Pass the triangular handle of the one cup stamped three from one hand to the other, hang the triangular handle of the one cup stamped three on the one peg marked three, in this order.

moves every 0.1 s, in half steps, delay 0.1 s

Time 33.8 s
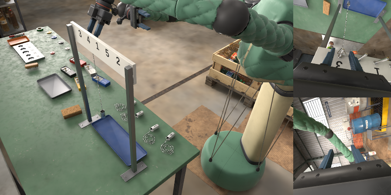C540 R503616527559500419501600500055e548655664 L439616486458584466563499422044e571573437

L526464523
L535462529e489500516
L547468537
L558472546
L558472546
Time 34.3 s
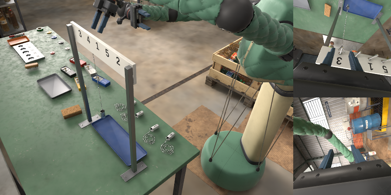C540 R503616527559500419501600500055e548655664 L448608494458584466563500422044e575567437

L548476539
L534484527
L517492515
hold
hold
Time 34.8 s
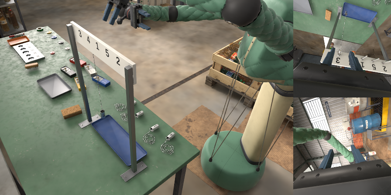C540 R503616527559500419501600500055e548655664 L457604501458584465563500422044e577564437

hold
hold
hold
hold
hold
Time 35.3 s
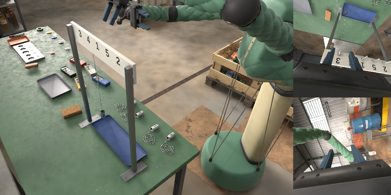C540 R503616527559500419501600500055e548655664 L456605501458584466563499422044e577564437

hold
hold
hold
hold
hold
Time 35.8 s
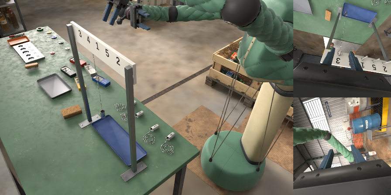C540 R503616527559500419501600500055e548655664 L456605501458584466563499422044e577564437

hold
hold
hold
hold
hold
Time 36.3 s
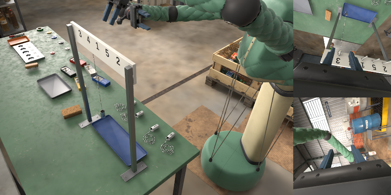C540 R503616527559500419501600500055e548655664 L456605501458584466563499422044e577564437

done
